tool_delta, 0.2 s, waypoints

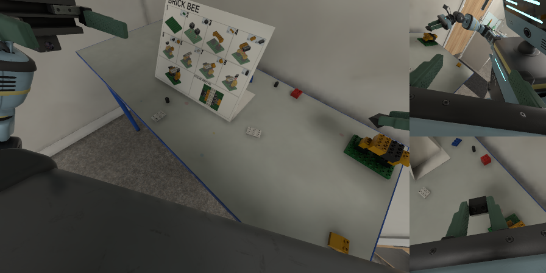R 451 286 233, -32 61 73, 91 -1 41, 30. L -155 90 214, 91 7 -41, -37 -33 -87, 110. Base. Camera 451, 0 84 54, 100 0 0

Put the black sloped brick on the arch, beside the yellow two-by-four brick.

R479526492513491490470 L500500500 B500500500
